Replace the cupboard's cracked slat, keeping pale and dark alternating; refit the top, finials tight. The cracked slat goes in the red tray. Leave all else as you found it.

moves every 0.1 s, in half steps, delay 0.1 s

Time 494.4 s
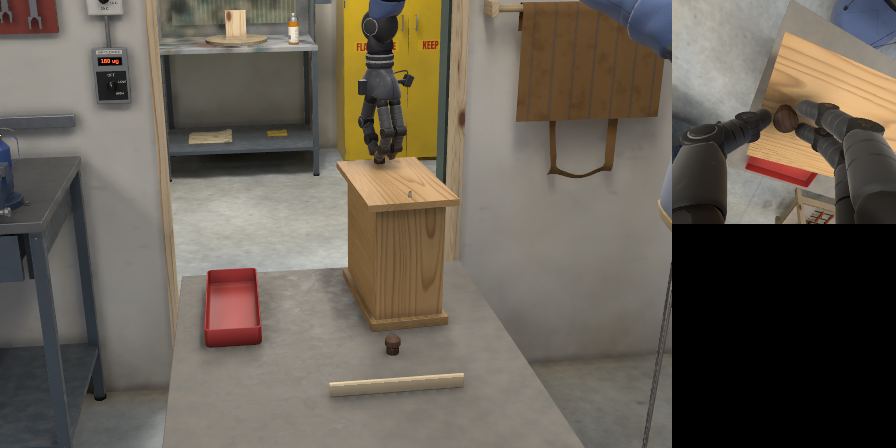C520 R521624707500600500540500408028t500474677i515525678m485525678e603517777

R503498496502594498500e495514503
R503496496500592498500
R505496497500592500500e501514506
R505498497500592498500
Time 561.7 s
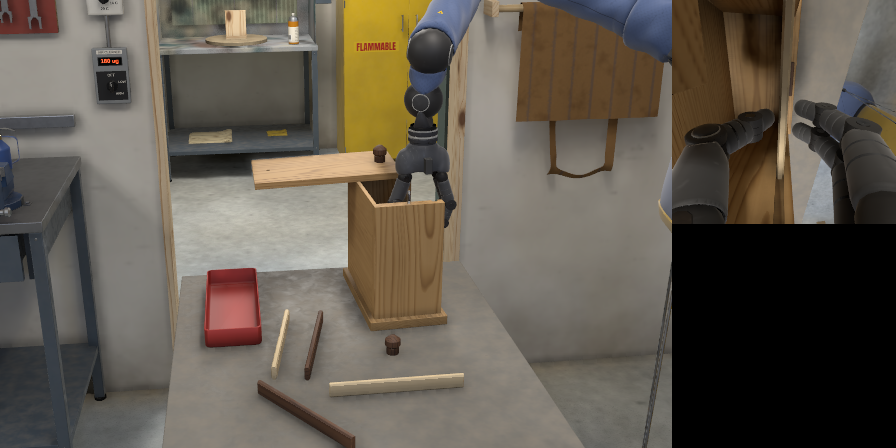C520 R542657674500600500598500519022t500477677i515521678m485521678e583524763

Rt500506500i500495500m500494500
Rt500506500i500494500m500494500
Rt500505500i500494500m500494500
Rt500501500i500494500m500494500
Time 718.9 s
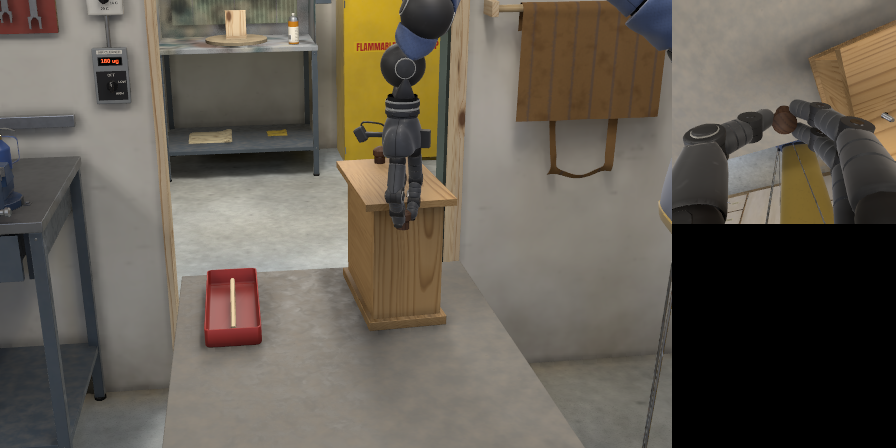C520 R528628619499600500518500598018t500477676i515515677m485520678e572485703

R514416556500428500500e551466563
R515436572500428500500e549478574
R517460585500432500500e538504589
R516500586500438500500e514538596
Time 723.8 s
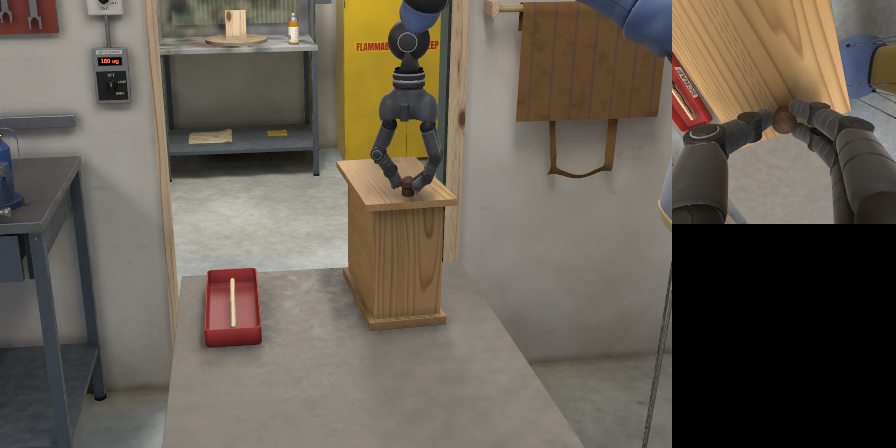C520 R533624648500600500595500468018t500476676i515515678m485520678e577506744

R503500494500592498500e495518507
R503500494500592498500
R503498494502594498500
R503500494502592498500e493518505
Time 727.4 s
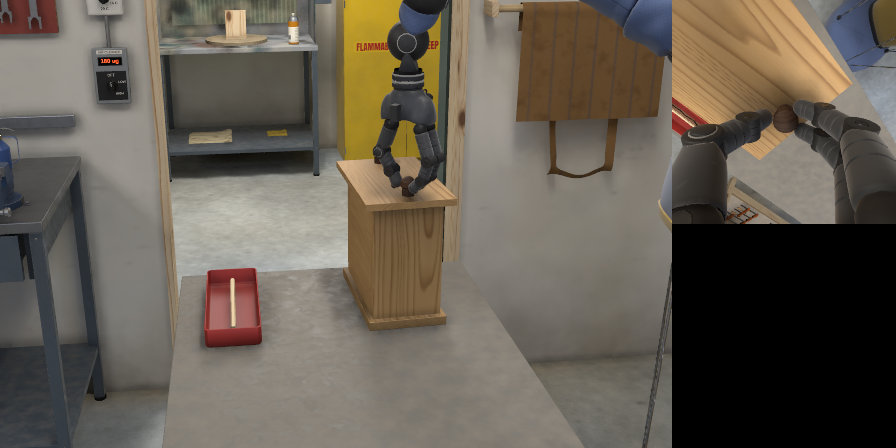C520 R532624648500600500586500448025t500475676i515520678m485524678e577504742

R501496496498406502500e505486495
R503496496500408502500i500496499
R503496494500406502500
R503498494500408502500e505486493
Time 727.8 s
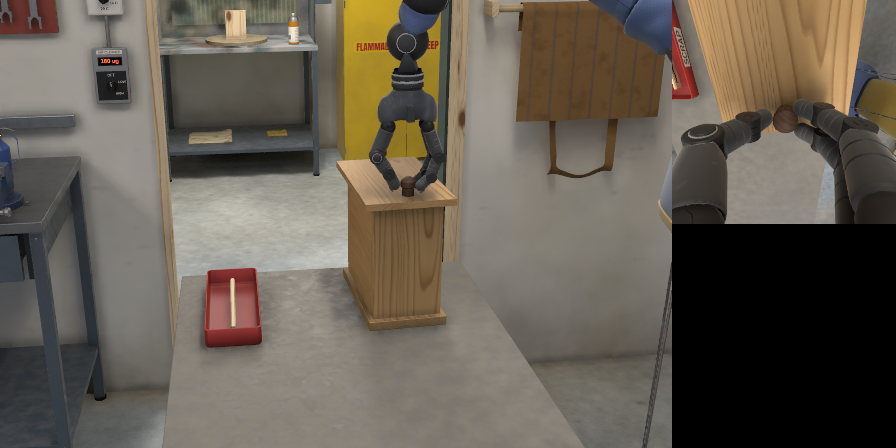C520 R532624648500600500599500516024t500475676i515520678m485524678e579500740

R501498496500408502500
R503496494498406502500e507484493
R503496496498406502500
R503496494500408502500
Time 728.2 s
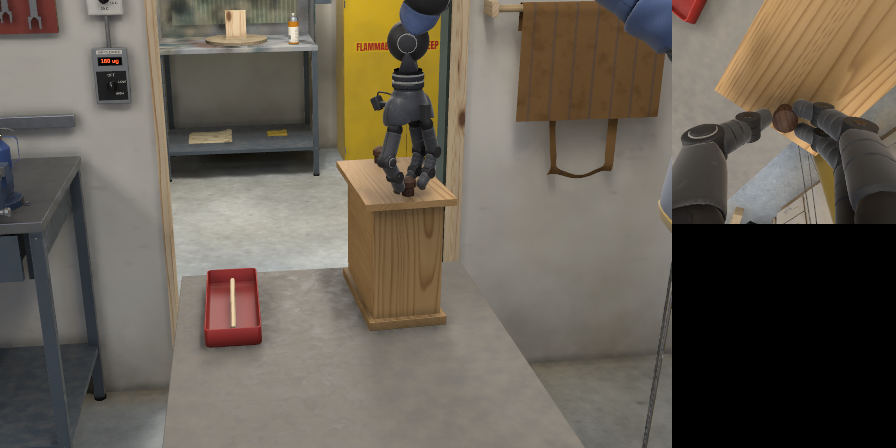C520 R532625648500600500563500577024t500475677i515519678m485524678e580496738

R505498497500406502500i500497498e506484491
R505498497498408502500
R505496495498408502500e507484493
R505498497500408502500
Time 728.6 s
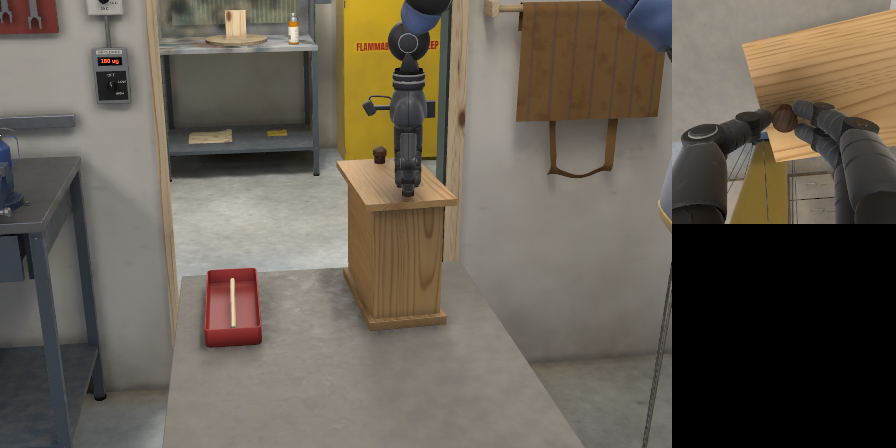C520 R533624647500600500497500600024t500475677i515519677m485524678e581492736

R505496497500408502500
R505498497498408502500i500496499e508484491
R504498499498406502500
R504496499500414502500
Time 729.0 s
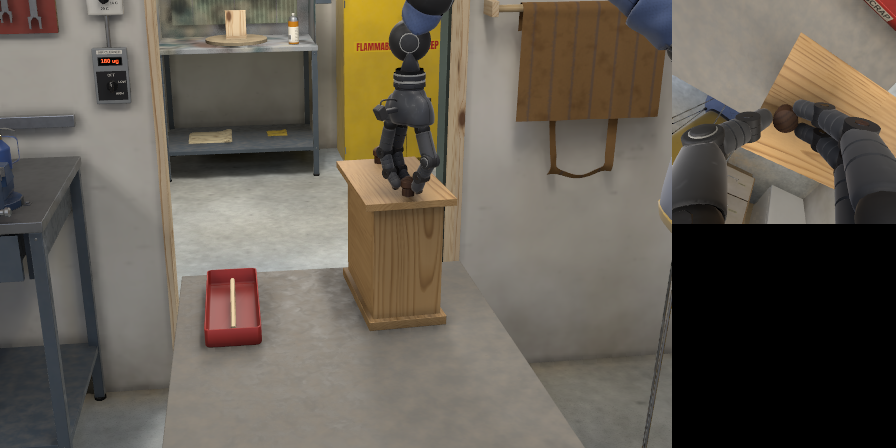C520 R533625647500600500432500574024t500475677i515519677m485524678e583487733

R504496499500446502500
R503498496500482500500
Ri500496500
hold
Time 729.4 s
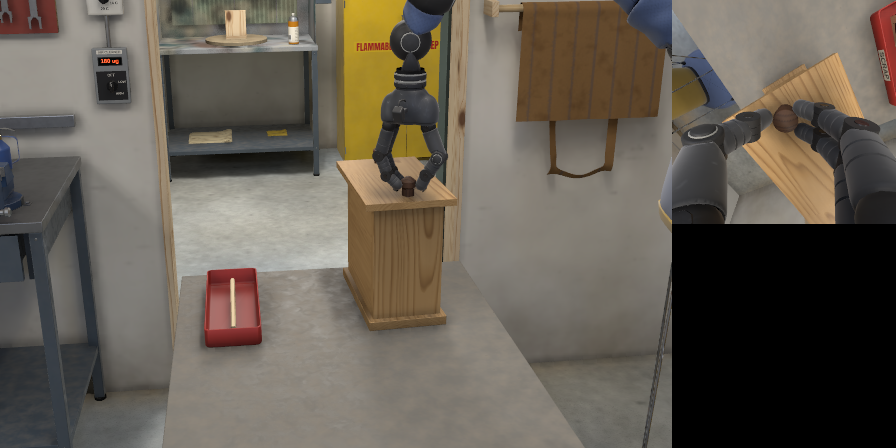C520 R533624647500600500408500539024t500475677i515519677m485524678e584485731

Rt500504500i500500501m500497500
R504498499500502500500t500505500i500502500m500496500
R504498499500504500500t500505500
R502498498500504500500t500501499i500498499m500501500
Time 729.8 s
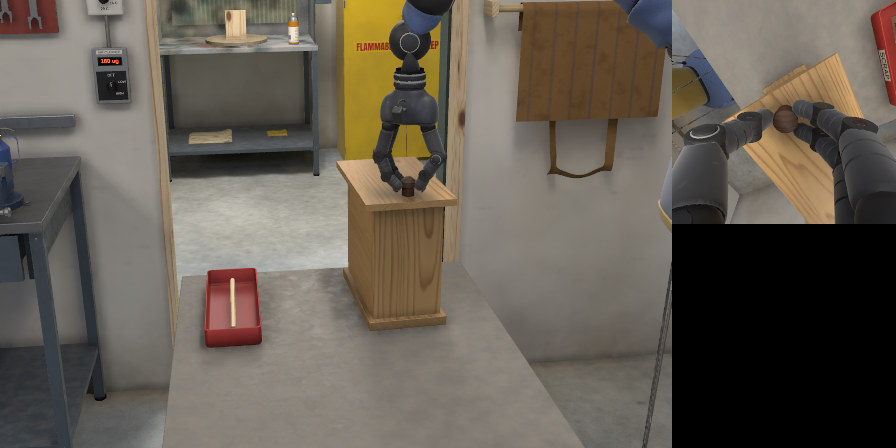C520 R533624647500600500408500540021t500477677i515520678m485522678e584485731

R500498498500506500500t500504498i500494498m500498499
R500498498502514500500t500507497i500491498m500495498
R502498498502526500500t500509497m500494498
R503498496500554500500e495512507
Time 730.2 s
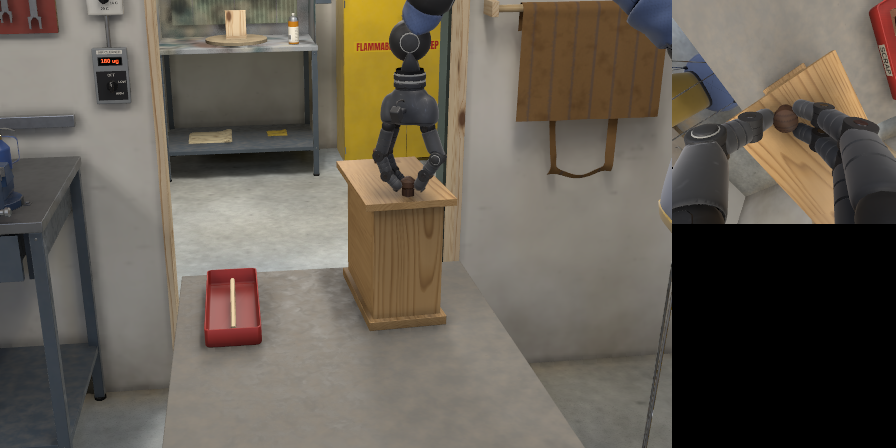C520 R533625648500600500411500546020t500477676i515519678m485521677e584485732

R503498496500580498500
R502498498500592498500t500509497i500492498m500495499
R500498498502596498500i500492497e491524515
R502498498502598498500
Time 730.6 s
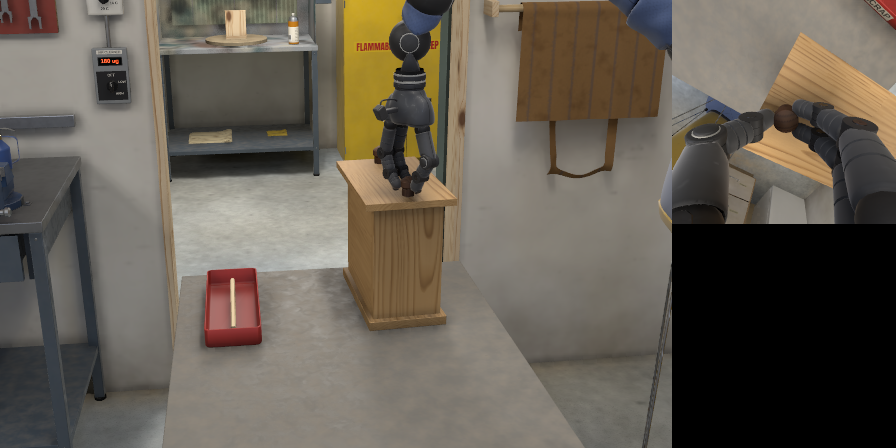C520 R533624647500600500447500585019t500478676i515519678m485521677e583489734

R503498496500596498500e491522515
R502498498500594498500
R502498498502592498500
R502498498502592498500e492524511
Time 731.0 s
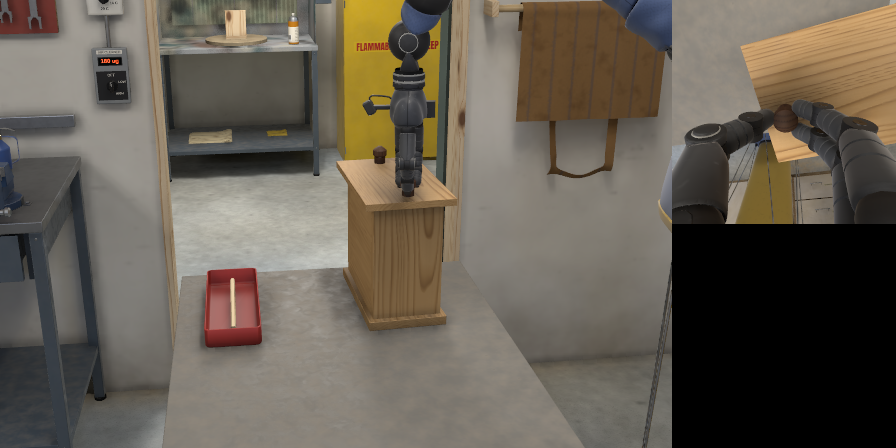C520 R532624647500600500510500600019t500478676i515519678m485520677e581493737

R502498498500592498500
R502498498500592498500e493522513
R502498498502592498500
R502498498502594498500
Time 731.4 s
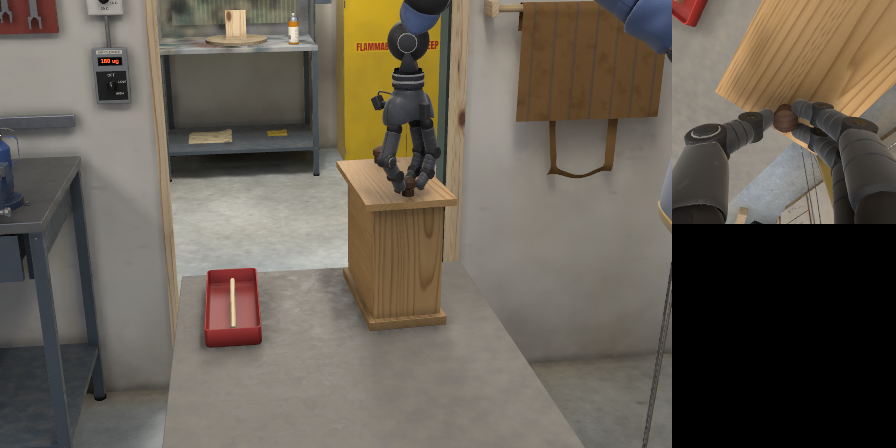C520 R532624648500600499578500563019t500478676i515518678m485520677e580497739

R502498498500592498500e493522513
R504500499500594498500
R504500499502594498500
R504498499502594498500e494520509
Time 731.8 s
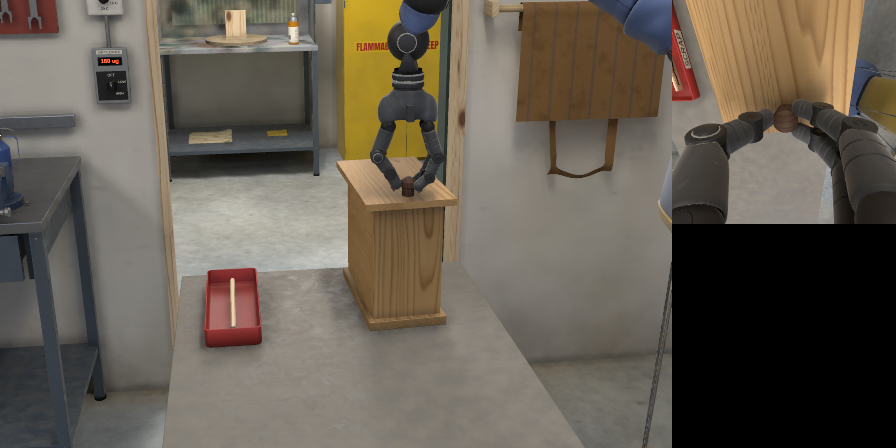C520 R532624648500600500600500497019t500478676i515518678m485520677e578501742

R504498499500592498500
R505498497500592498500e494520509
R502498498502592498500
R503500496502592498500
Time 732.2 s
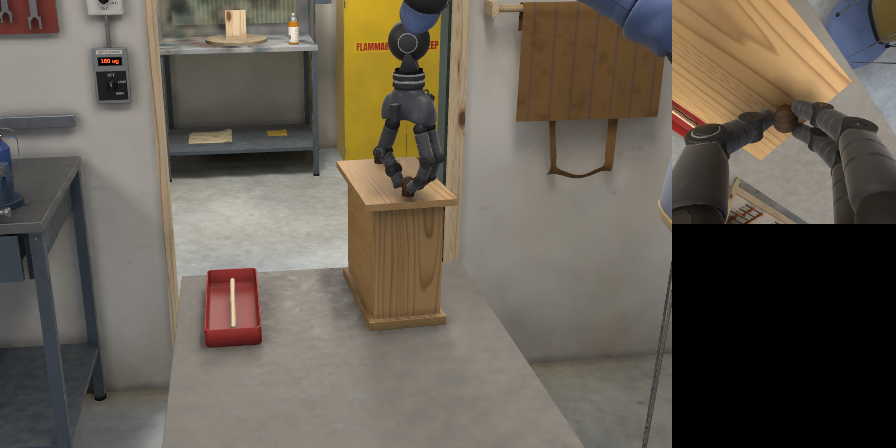C520 R532624648500600500579500438019t500478676i515518678m485520678e577505744

R503500496500592498500e496520509
R502498498500592498500
R505498497500592498500
R503500496500594498500e495520507
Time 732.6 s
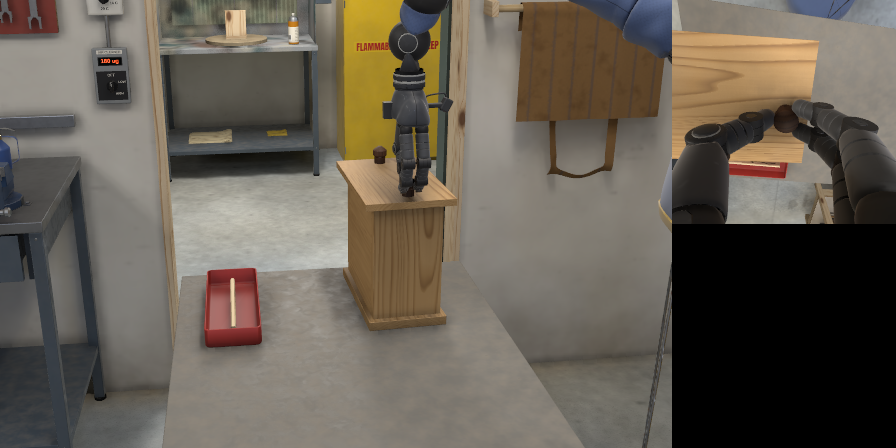C520 R533624648500600500511500401019t500478676i515519678m485521678e576509745

R503500496502594498500
R503498496502592498500
R503498496500592498500e498518510
R502500498500592500500
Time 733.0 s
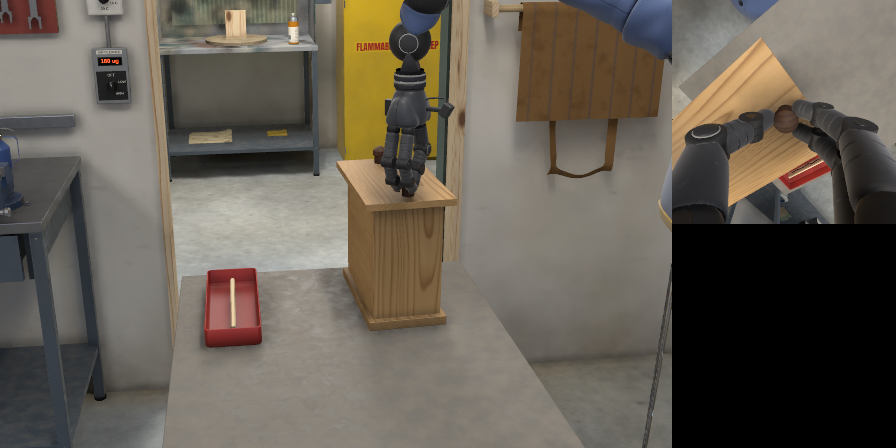C520 R533624648500600500443500418019t500478676i515519678m485521677e575513746

R502500498502594500500
R502498498502578498500e495514503
R502500498500542498500
R502500498500512500500
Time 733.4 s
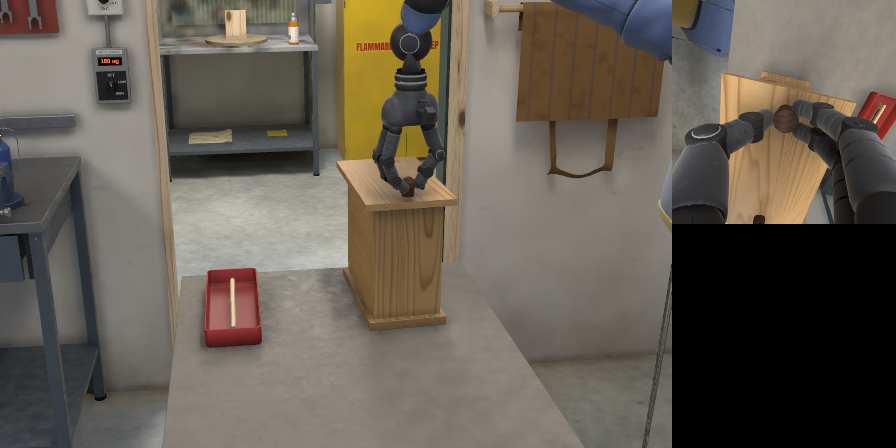C520 R533624648500600500404500471019t500478676i515519678m485521677e574515747

hold
hold
R502498498500500500500
hold
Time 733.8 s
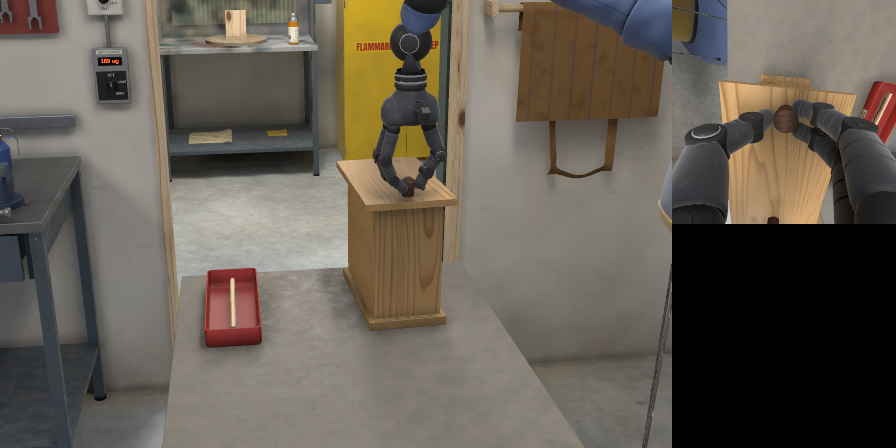C520 R533625648500600500403500477019t500478676i515519678m485521677e574516747

hold
hold
R502498498500496500500t500506498i500495499m500496499e502494498
R502498498500492500500t500502500i500498500m500499500e505482495
R502498500502484500500t500499500i500501500m500501500e508472491
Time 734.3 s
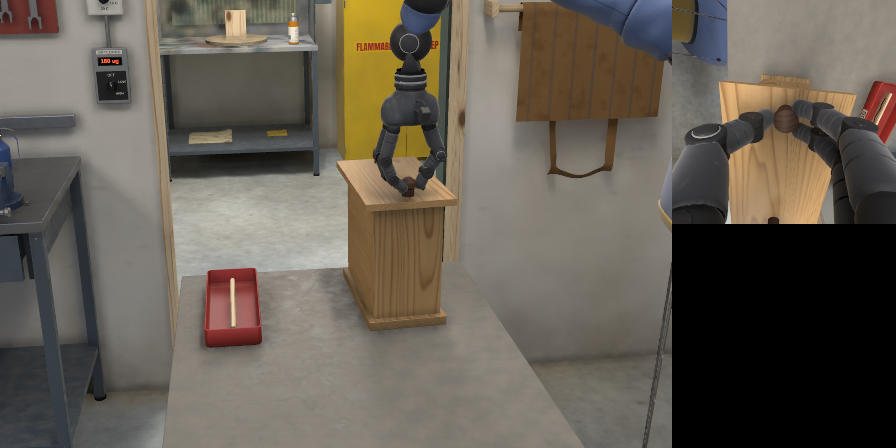C520 R533625648500600499403500476019t500478676i515519678m485521677e575515747

R502500500500472500500t500498500i500502500m500502500e507478493
R502500500500444500500t500497500i500503500m500503500
R502498500500418502500
R502498498500408502500i500500499m500501500e505488497
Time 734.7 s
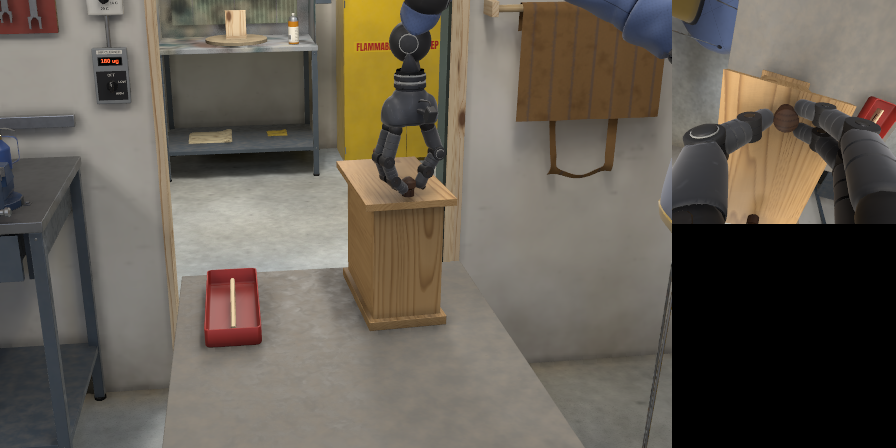C520 R533625648500600500411500454024t500476677i515522679m485523678e576510745

R500496498500408502500
R501494496500406502500e505484495
R501496496500406502500
R501498496500408502500e505486495
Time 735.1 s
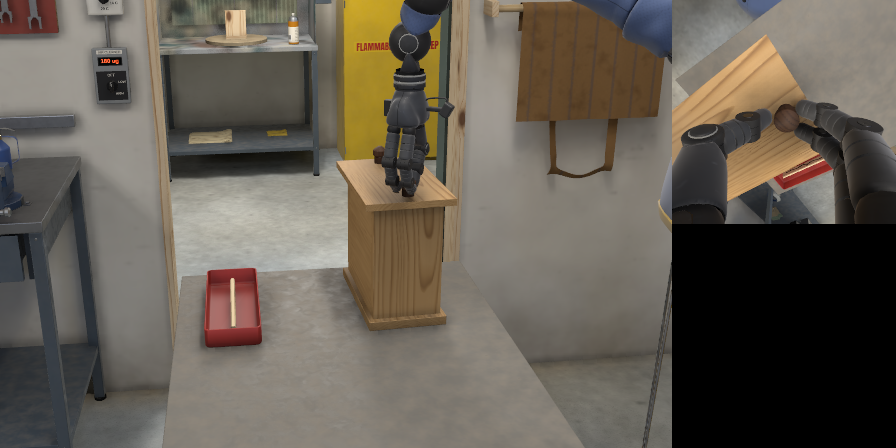C520 R533625648500600500464500407026t500474677i515523678m485524678e577506744

R500498498500406502500i500502500
R500496498500410502500m500501500e505486495
R500498498500412500500t500499500e500500500
R500498498500412500500
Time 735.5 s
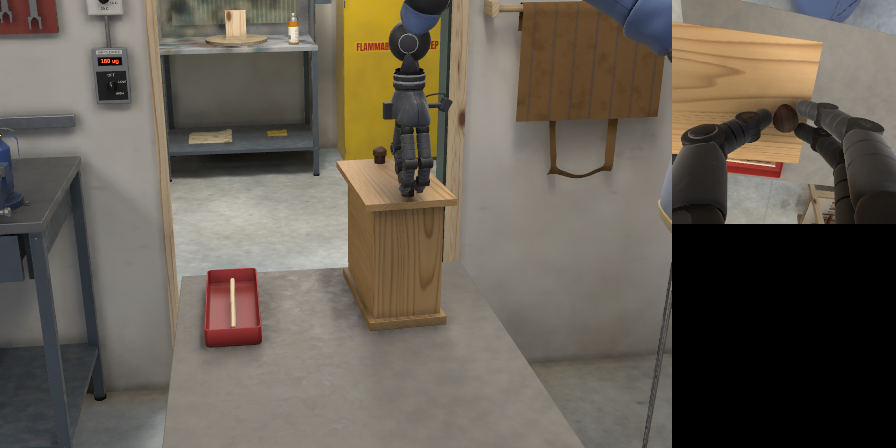C520 R533625648500600500533500406027t500474677i515524678m485524678e578502742

R501498496498414502500
R503496496498410502500i500501500
R503496496500408502500e503484493
R501496494500406502500
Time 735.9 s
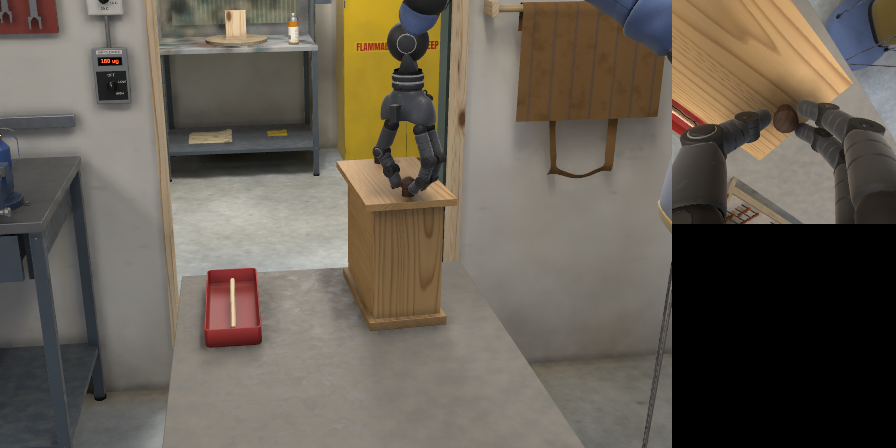C520 R532625648500600500585499448028t500473677i515525678m485525678e579502742

R501498494500408502500e504484491
R503498494500408502500
R503496496500408502500e505484493
R503496496498408502500
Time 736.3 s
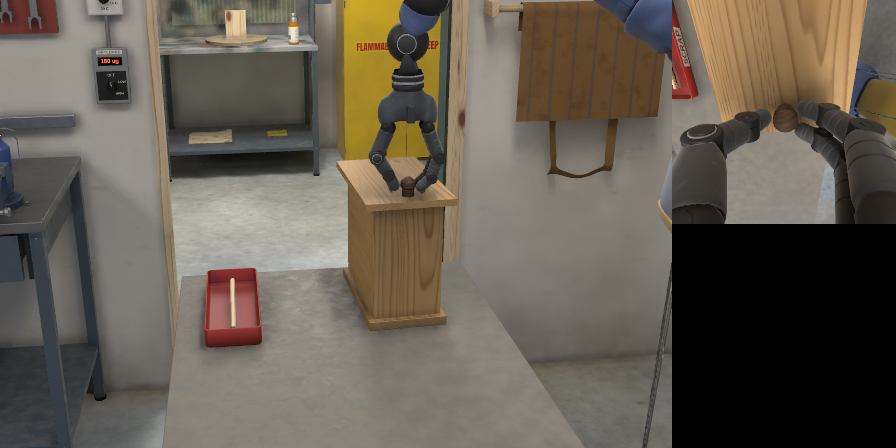C520 R532625647500600500599500517029t500473677i515525678m485525678e579497738

R503498496498408502500e507484493
R503498496500408502500
R503496494500406502500
R505498497500404502500e506484491
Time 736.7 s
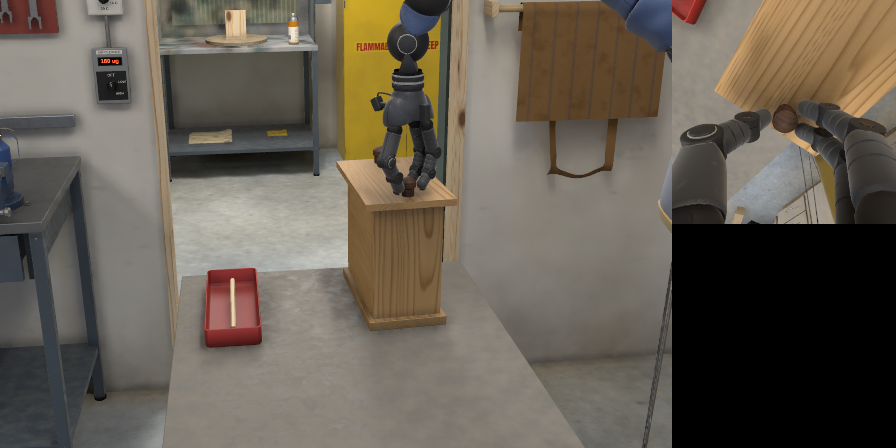C520 R532625647500600500564500577029t500473677i515525678m485525678e581492736

R505498497498404502500
R505496497498404502500e508482491
R504496499500402502500
R504496499500404502500
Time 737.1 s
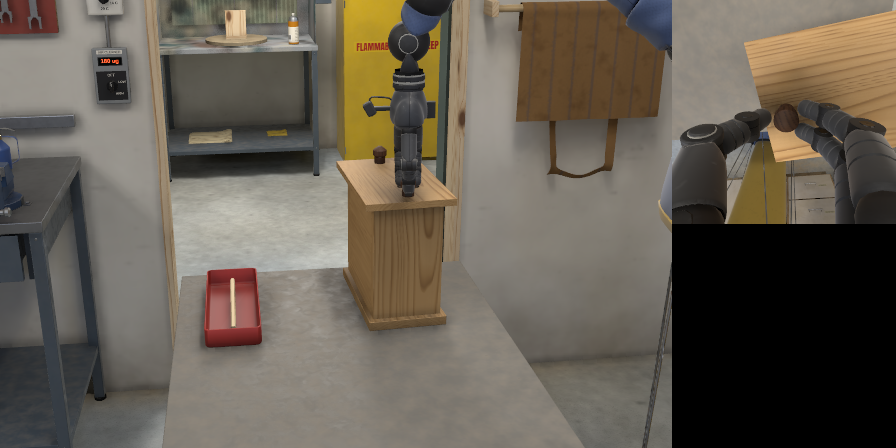C520 R533625647500600500505500600029t500473677i515525678m485525678e583488733

R505498497498404502500e508484489
R503498496498406502500
R502496498500406502500
R502496498500420502500
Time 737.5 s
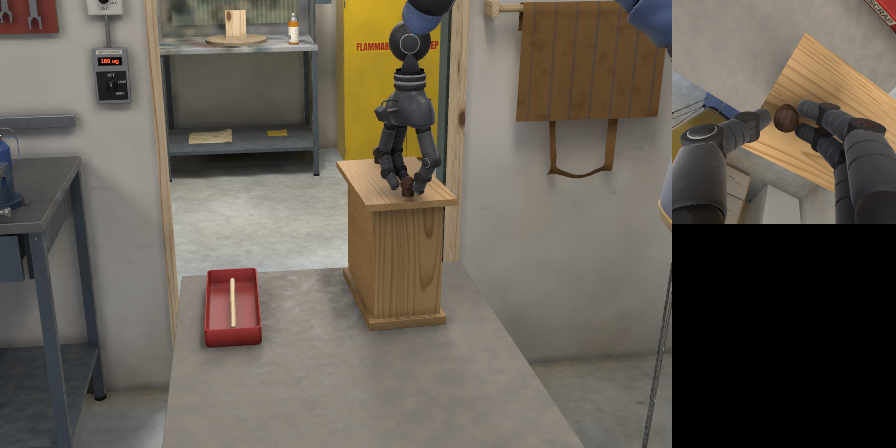C520 R533625647500600500430500571029t500473677i515525678m485525678e584483730

R502498498500456502500
hold
hold
hold
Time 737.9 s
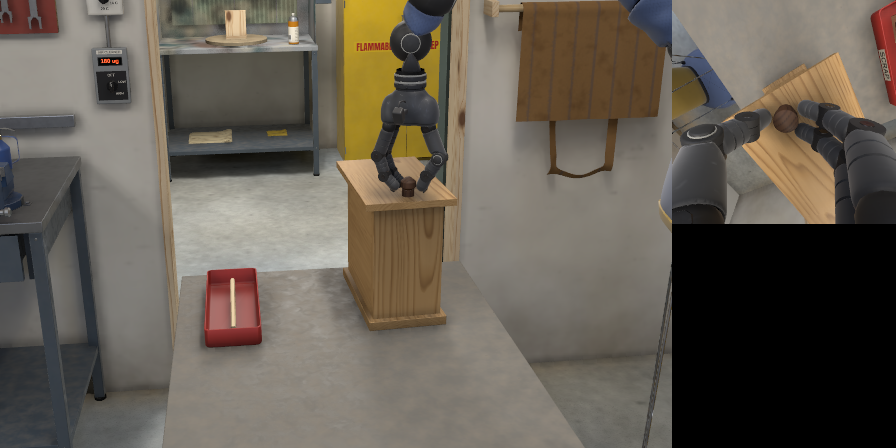C520 R533625648500600500408500540029t500473677i515525678m485525678e585481728

Rt500505500i500496500m500496500
R503496496500502500500
R503496496500504500500t500505500i500496500m500496500
R503498496500506500500t500500499i500496500m500495500e498500500
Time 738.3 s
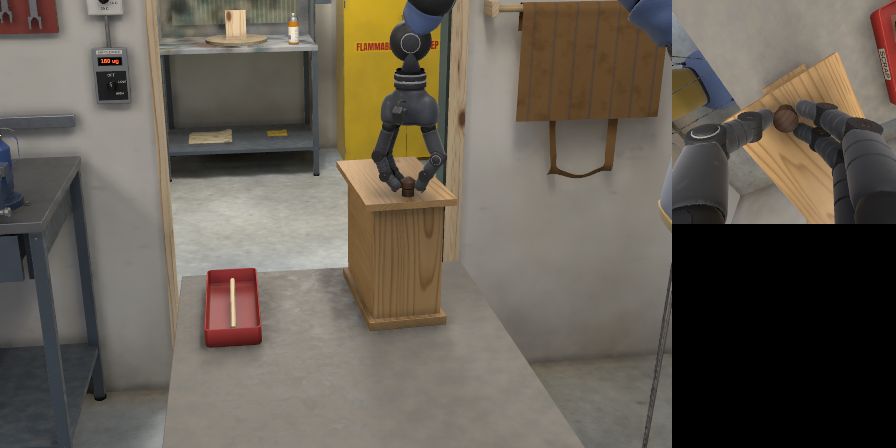C520 R533625648500600500409500541023t500477677i515522678m485522678e585481728

R502498498500514500500i500496500m500501500e497506504
R503498496500528500500t500503499i500499500m500499500e488530522
R503498496500554498500t500507498i500498499m500496498e481548535
R502498498500580498500t500510498i500495498m500493498
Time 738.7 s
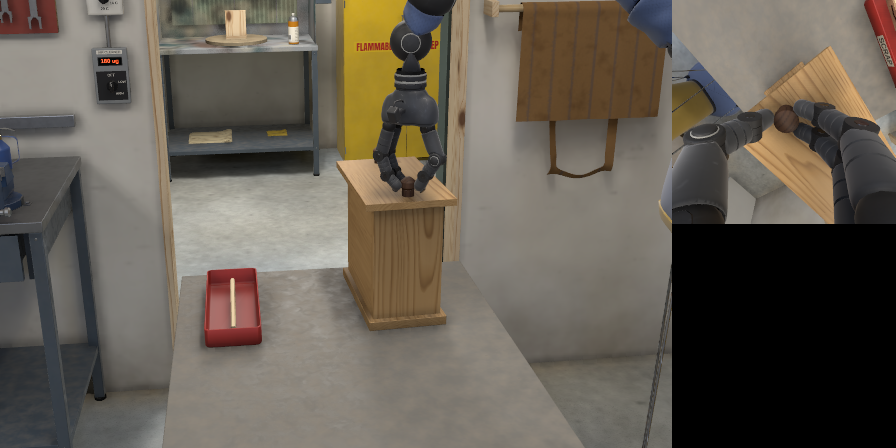C520 R533625647500600500417500556021t500478676i515521678m485523679e585484730

R502500498502590498500t500510497i500493497m500491497
R503498496502592498500t500510497i500494498m500493498
R503498496502594498500e492522513
R502498498502594498500m500493498
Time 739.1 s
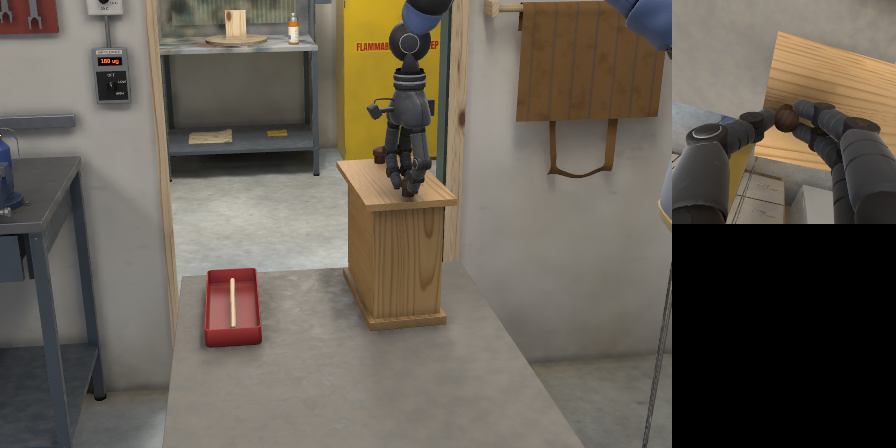C520 R533625647500600500463500593019t500479676i515520677m485521678e582491735

R502500498500592498500e492522513
R502500498500592498500
R504498499502594498500
R504500499502594498500e492522511
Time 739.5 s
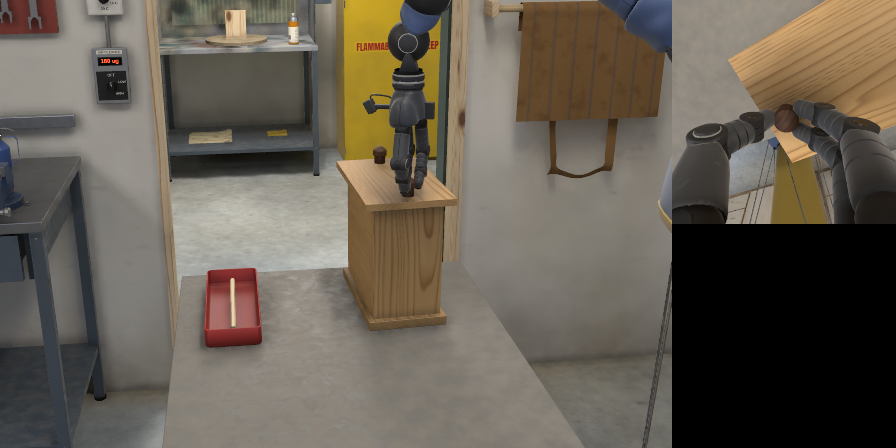C520 R532625647500600499541501591019t500479676i515520678m485521678e580495738

R504500499502594498500
R504498499500592498500
R504500499500592498500e492522511
R504500499502592498500
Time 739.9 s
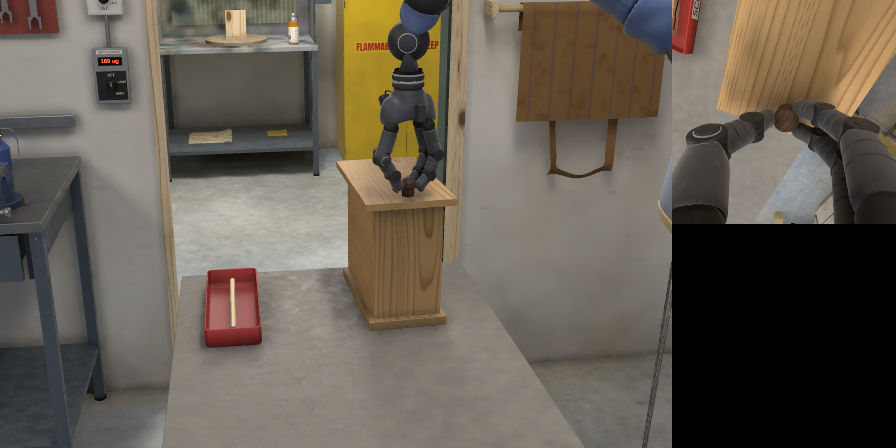C520 R532625647499600500587501549019t500479676i515520678m485521678e579499740

R505500497503592496500
R505500497500592498500e496518509
R504500499500592498500e502502502
R505500497500590498500
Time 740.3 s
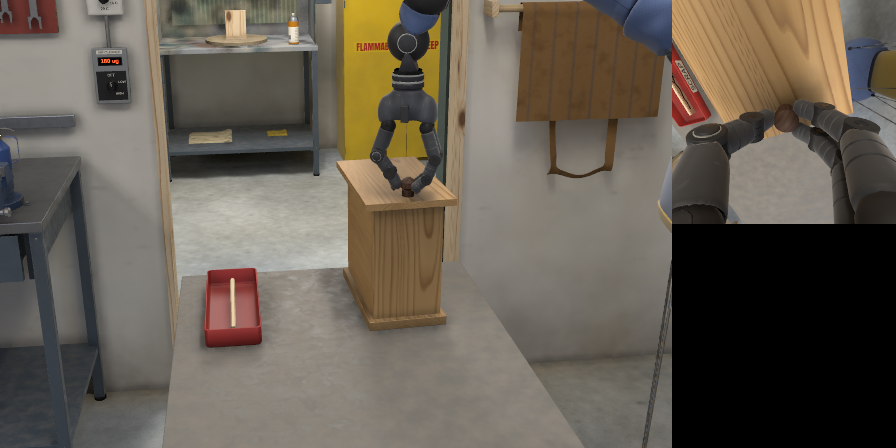C520 R532625648499600500596501472019t500479676i515520678m485521678e578503742

R505500497500590498500e495516507
R505500497500592498500
R505500497500592498500
R503500496500592498500e494522509
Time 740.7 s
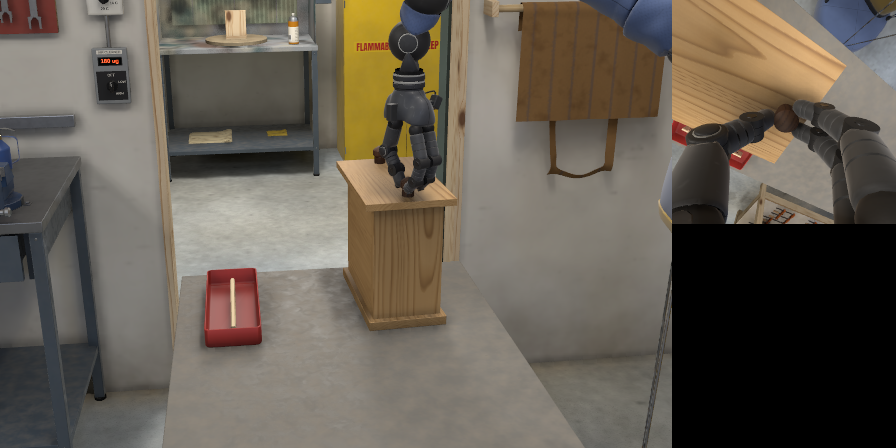C520 R532625648499600500555500417019t500479676i515520678m485520678e578504743

R503500496501592496500
R503500496500592498500e495520507
R503500496502592498500
R503500496502594498500e495520507
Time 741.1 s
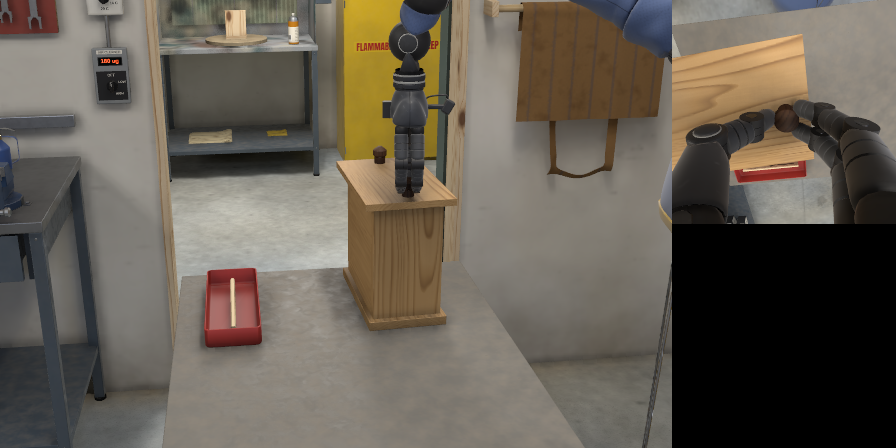C520 R533625648500600500488500401019t500479676i515520678m485521678e577508745

R503500496500594498500
R503500496500592498500e496518509
R503500496500592498500
R503500496502594500500e495518507
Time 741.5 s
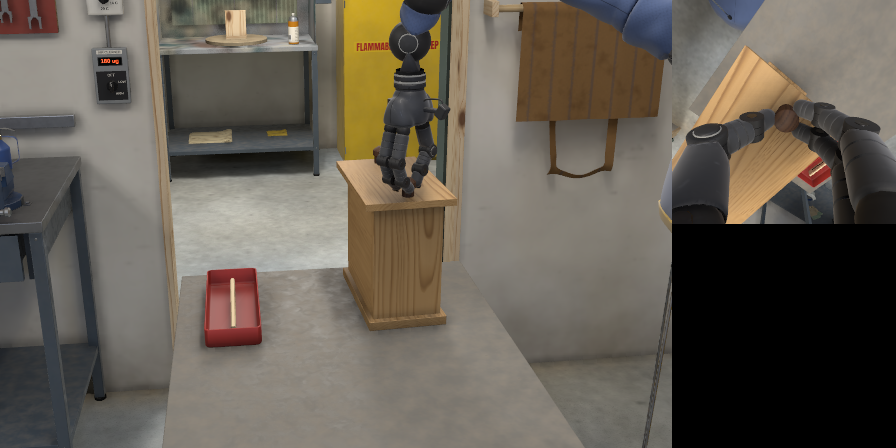C520 R533625648500600500426500433019t500479676i515520678m485521678e575511746

R503500496502584500500
R500500498500550498500
R500500498
hold
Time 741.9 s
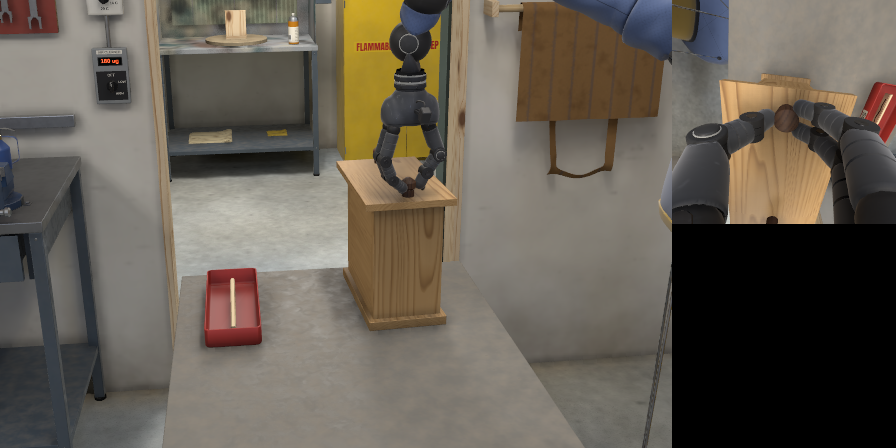C520 R533625648500600500403500476019t500479676i515520678m485520678e574515746

hold
R502498498500500500500
hold
hold
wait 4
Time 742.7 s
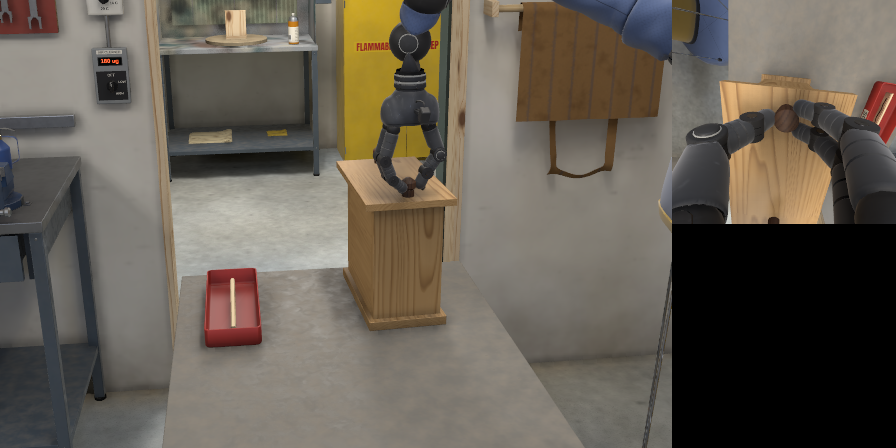C520 R533625648500600500403500477019t500479676i515520678m485521678e574515747

hold
R502498498500498500500i500495499m500495499e502494498
R500500498500492500500t500504498i500498499m500498499e505482495
R500500498500484502500t500499500i500501500m500501500e508474491
R500500498500472502500t500498500i500502500m500502500
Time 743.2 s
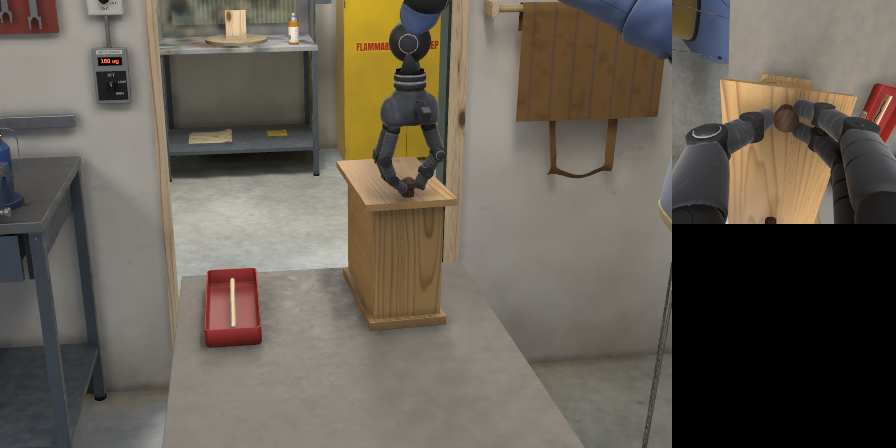C520 R533625648500600500404500473020t500478676i515520678m485521678e575512746

R502498498500446502500t500497500i500503500m500503500e505488495
R500498498500420502500i500503500m500503500
R500496498500408502500e505486495
R502496498500408500500t500499500
